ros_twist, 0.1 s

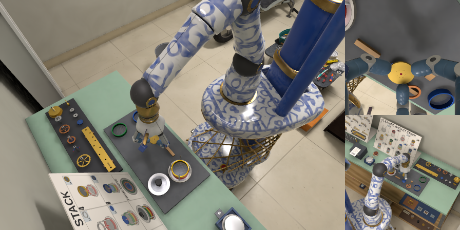R 469 156 64, 1 0 -100, 56 -83 0, 30, tips 0 -24 132, 18 10 132, -20 12 132. Camera 484 521 737, -13 -55 -83, -96 27 -3

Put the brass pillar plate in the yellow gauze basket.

twist: {linear: {x: -0.104, y: 0.208, z: 0.039}, angular: {x: -0.03, y: 0.02, z: 0.66}}
gripper: {position: 0.015}
thumb: {thumb_x: 0.000, thumb_y: 0.000, thumb_z: 0.000}
index: {index_x: 0.000, index_y: 0.000, index_z: 0.000}
middle: {middle_x: 0.000, middle_y: 0.000, middle_z: 0.000}
